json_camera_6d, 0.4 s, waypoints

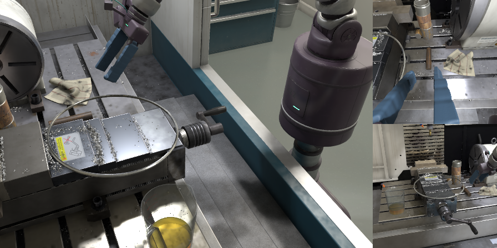R -264 -178 1182, -60 75 28, -48 -61 63, 58. Camera 784, 1 -77 -64
{"arm": {"position": [-0.264, -0.178, 1.182], "rotation": [-0.640, -0.242, -0.729, -0.482, -0.613, 0.626], "gripper": 0.058}}

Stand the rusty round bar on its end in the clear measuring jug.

{"arm": {"position": [-0.293, -0.126, 1.212], "rotation": [-0.651, -0.399, -0.645, -0.347, -0.600, 0.721], "gripper": 0.055}}
